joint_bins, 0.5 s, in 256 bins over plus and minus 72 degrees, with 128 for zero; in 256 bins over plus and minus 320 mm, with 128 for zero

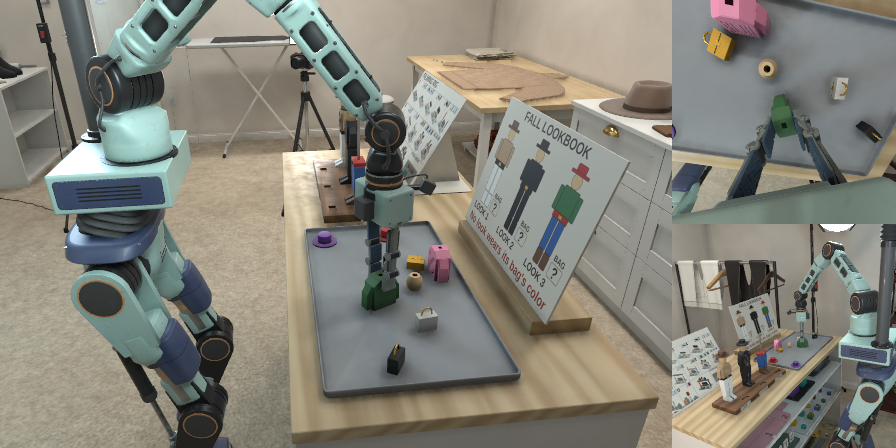R joints 41 48 18 98 -22 37 -36, 487 -240 70, 0 0 -100, 42 -91 0, 31. Torso joints 418. Base. Camera 319 -1039 586, 9 89 -45, 99 -11 -2

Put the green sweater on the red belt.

129 124 129 129 129 131 127 42 128 128 128 128
